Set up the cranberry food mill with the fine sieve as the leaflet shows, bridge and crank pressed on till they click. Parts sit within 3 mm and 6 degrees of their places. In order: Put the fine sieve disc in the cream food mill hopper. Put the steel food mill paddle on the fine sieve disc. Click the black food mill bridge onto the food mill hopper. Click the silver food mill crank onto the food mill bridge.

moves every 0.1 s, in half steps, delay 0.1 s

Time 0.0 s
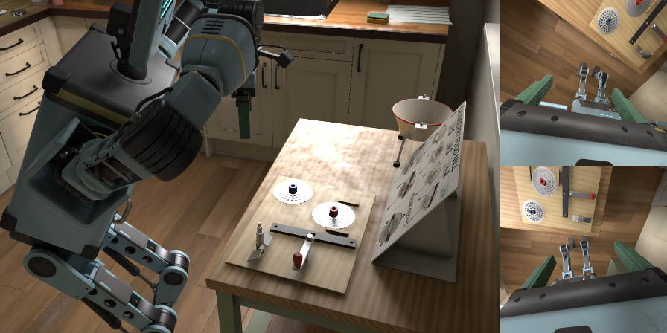C533 R491616474500600500497500400110e461586408 L476611559500600501497501400110e465584630

hold
B500501497
B502504488
B504507475
B505510463
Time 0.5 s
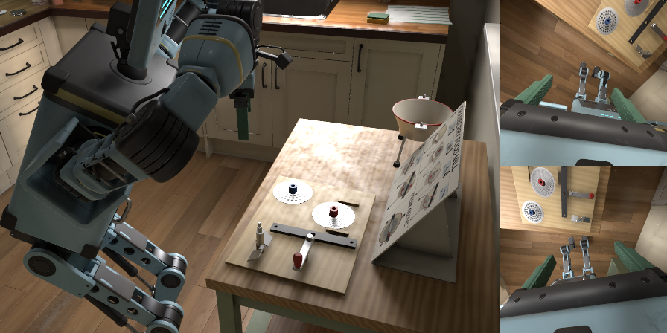C533 R490616472500600500493500400110e458586407 L478611558500600501493501400110e470584629

B506514452
B508517442
B510519434
B511520429
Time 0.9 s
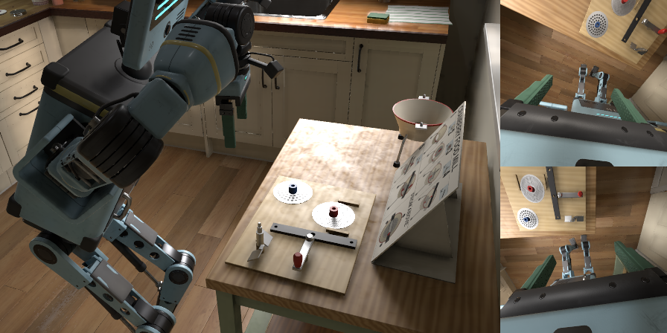C533 R485616464501600500477500403110e442586404 L487611550500600501477501403110e490584621

B511521425
B511521423
B511522422
B511521425
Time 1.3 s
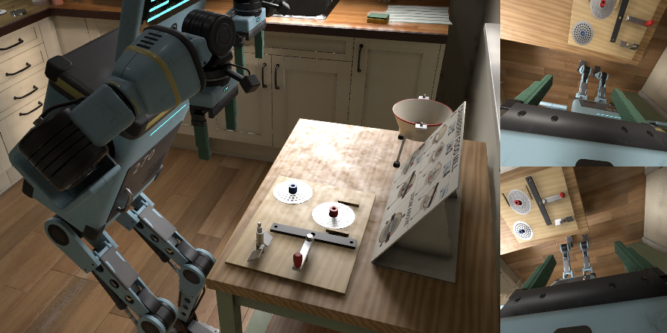C533 R475616453500600500455500411110e420586405 L497611537500600501455501411110e516584605

B511520429
B510518436
B508516444
B506513453
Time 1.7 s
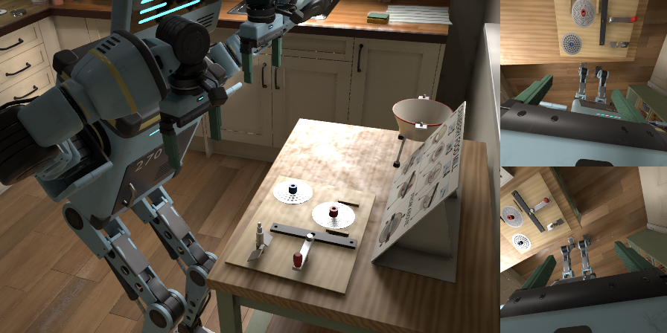C533 R466616446500600500439500421110e402586410 L504611524500600501439501421110e536584587

B505510464
B503507476
B501504488
hold
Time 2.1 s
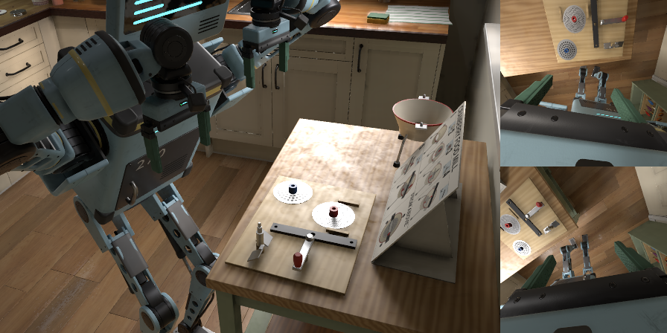C533 R461616444500600500433500426110e395586413 L505611518500600501433501426110e542584579

hold
hold
hold
hold
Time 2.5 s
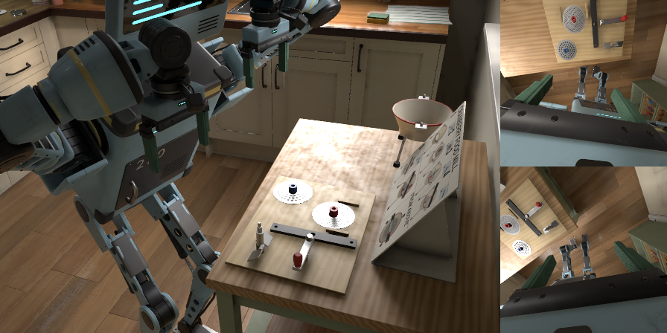C533 R461616444500600500433500426110e395586413 L505611518500600501433501426110e542584579

hold
L510516497500498500460
L521536495500494500460
L535562491500490500460
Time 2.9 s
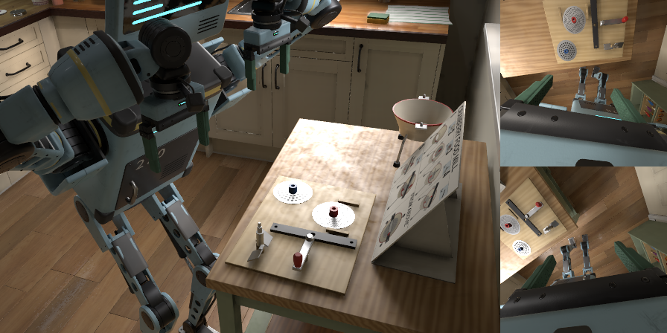C533 R461616444500600500433500426110e395586413 L507615518500600501434501425094e543586580

L549582488500488500460
L556596486500486500463
L560604486500486500500e523552519
L561606484498484499500
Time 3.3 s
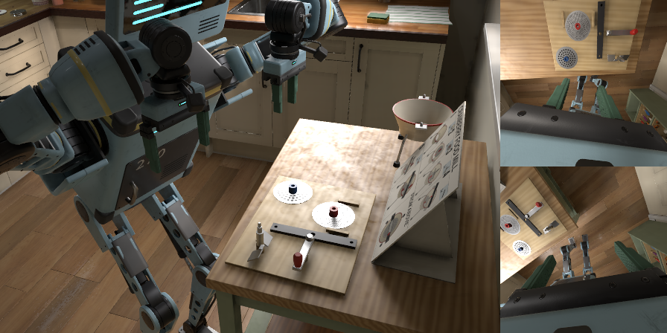C533 R461616444500600500433500426110e395586413 L518635515500600501442501419043e549597583

L560604486498484499500
L560604486500484500500
L561606484500486500500
L561606484499486497500e512548507
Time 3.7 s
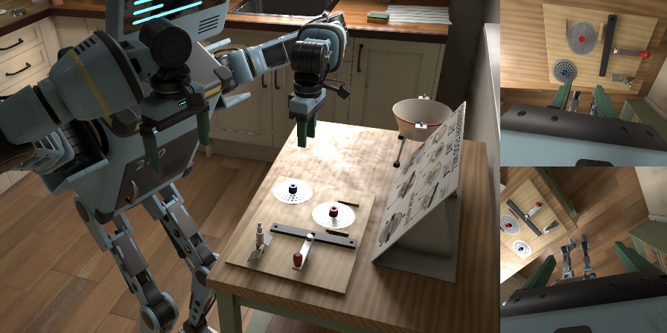C533 R461616444500600500433500426110e395586413 L531658512499600501451500413043e553610585

L560604486499484497500e509542503
L556600486498484499500e508542501
L551596489498486499500e507540498
L538584490498488499500
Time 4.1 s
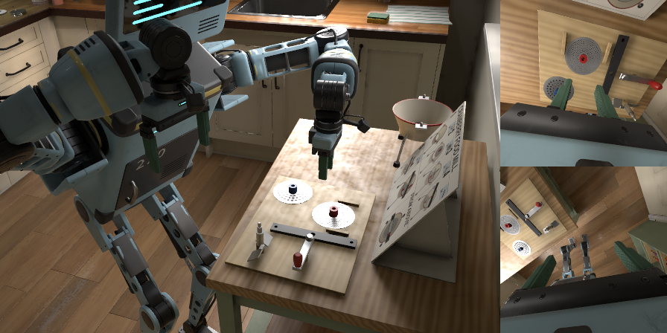C533 R461616444500600500433500426110e395586413 L543680509500600500461500408043e555619585

L524568494500490500500
L512548496501494498500
L505530498499496497500
L503514499
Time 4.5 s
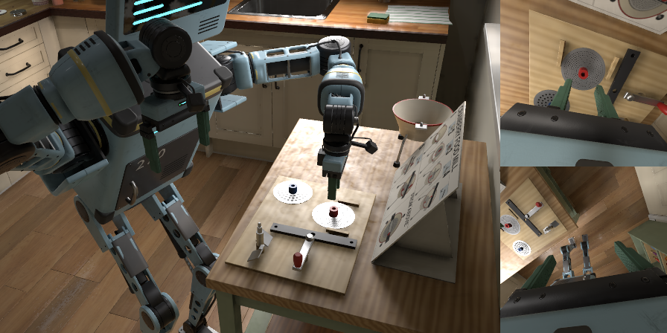C533 R461616444500600500433500426110e395586413 L546691508500600500466500406043e556624584

L500504500
hold
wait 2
L502522501
L504544501
